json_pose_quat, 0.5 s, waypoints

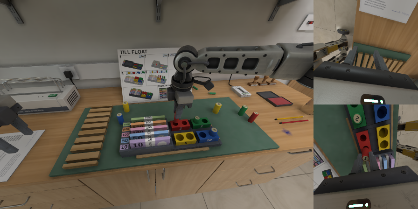R 430 -134 120, 0 0 -100, -100 2 0, 20. L 358 360 146, 0 0 -100, 100 -1 0, 48. Base. Camera 124 -11 436, 76 -10 -65, -13 -99 0
{"right": {"position": [0.430, -0.134, 0.120], "rotation": [0.001, 0.702, -0.713, 0.002], "gripper": 0.020}, "left": {"position": [0.358, 0.360, 0.146], "rotation": [0.001, 0.710, 0.704, 0.000], "gripper": 0.048}, "base": [0.000, 0.000, 0.000]}

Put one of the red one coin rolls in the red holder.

{"right": {"position": [0.430, -0.134, 0.112], "rotation": [0.001, 0.702, -0.712, 0.000], "gripper": 0.000}, "left": {"position": [0.359, 0.360, 0.146], "rotation": [0.003, 0.710, 0.705, 0.000]}, "base": [-0.001, 0.000, 0.000]}
